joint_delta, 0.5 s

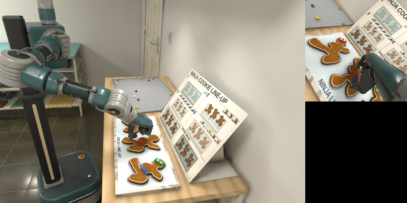R joints 87 122 -105 92 119 -44 -49, 251 -617 46, 0 1 -100, 100 6 0, 12, tips 18 27 107, 18 64 108, 6 44 66, -10 41 59, -22 40 53. Torso joints 688. Base. Camera -67 -1187 554, 48 74 -46, 85 -52 5

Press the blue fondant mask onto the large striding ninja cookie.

R502489557609509395407504t500498499i499504500m500500507r500499505l501498504 B500500500
